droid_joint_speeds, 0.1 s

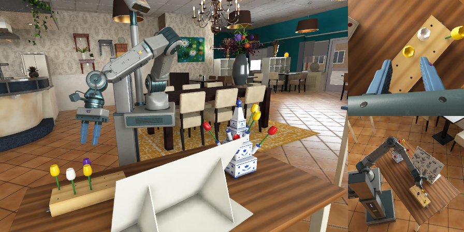R joints 67 56 -64 104 -101 -47 -58, -140 -557 239, -12 -35 -93, -95 32 1, 42. Torso joints 587. Base. Camera 184 -1215 487, -2 97 -24, 100 1 -4

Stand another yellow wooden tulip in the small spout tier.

[0.56, 0.27, 0.13, -0.44, 0.08, -0.06, 0.14, 0.62, 0.000, 0.000, 0.000, 0.00]
